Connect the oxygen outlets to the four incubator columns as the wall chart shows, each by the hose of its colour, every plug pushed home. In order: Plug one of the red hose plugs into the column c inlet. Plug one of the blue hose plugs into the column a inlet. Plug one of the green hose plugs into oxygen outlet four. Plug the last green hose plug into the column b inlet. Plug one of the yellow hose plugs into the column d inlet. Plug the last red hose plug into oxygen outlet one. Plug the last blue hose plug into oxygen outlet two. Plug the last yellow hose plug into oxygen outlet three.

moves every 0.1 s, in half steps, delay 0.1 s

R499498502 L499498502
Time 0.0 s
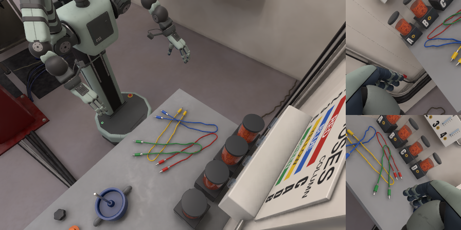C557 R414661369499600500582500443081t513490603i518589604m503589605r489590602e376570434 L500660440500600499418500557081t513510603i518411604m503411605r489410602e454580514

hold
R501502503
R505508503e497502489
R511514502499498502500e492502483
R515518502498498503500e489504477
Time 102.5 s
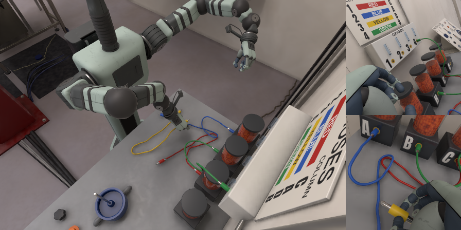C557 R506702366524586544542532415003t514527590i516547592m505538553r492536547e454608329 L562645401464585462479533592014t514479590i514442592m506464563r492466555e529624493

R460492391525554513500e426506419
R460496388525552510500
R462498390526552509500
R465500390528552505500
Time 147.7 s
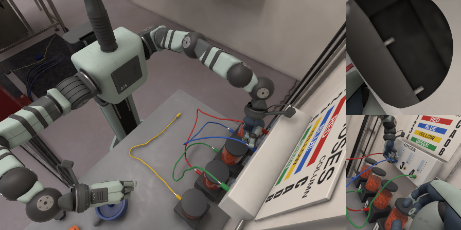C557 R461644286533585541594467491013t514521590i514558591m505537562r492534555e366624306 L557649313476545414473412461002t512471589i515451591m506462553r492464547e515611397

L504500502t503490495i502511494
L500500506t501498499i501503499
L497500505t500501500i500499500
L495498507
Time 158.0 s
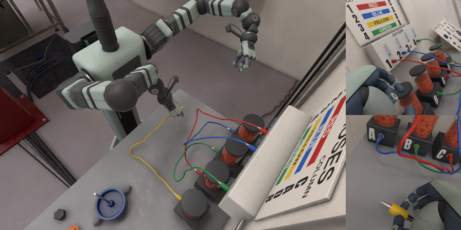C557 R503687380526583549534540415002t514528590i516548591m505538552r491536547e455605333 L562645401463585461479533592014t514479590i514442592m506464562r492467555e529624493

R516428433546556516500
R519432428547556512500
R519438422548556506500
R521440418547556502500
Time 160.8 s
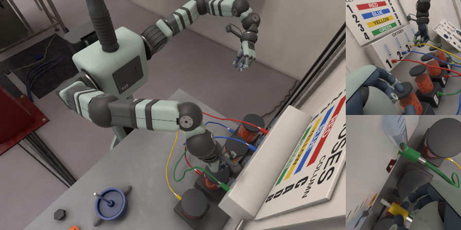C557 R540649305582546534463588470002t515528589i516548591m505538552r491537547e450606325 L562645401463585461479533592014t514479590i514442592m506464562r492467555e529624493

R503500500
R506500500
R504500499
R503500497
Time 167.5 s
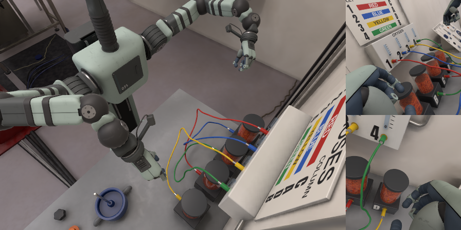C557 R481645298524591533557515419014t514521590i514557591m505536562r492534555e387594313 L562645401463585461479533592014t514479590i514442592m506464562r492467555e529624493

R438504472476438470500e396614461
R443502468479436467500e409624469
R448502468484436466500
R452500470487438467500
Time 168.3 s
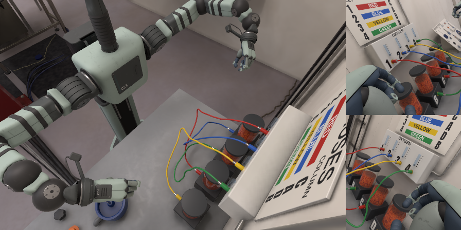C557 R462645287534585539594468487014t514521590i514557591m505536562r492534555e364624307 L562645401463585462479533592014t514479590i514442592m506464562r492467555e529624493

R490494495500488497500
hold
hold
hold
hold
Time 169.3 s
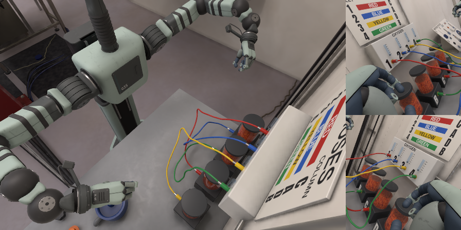C557 R462645286533585541594467492014t514521590i514557591m505536562r492534555e366623306 L562645401463585462479533592014t514479590i514442592m506464562r492467555e529624493

hold
hold
hold
hold
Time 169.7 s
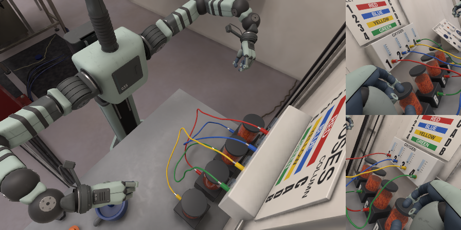C557 R462645286533585541594467492014t514521590i514557591m505536562r492534555e366623306 L562645401463585462479533592014t514479590i514442592m506464562r492467555e529624493

hold
hold
hold
hold
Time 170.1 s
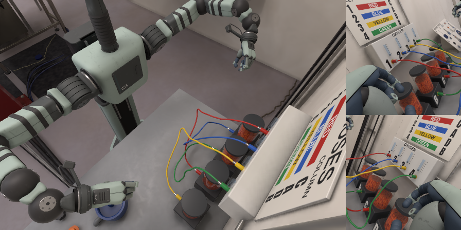C557 R462645286533585541594467492014t514521590i514557591m505536562r492534555e366623306 L562645401463585462479533592014t514479590i514442592m506464562r492467555e529624493

done
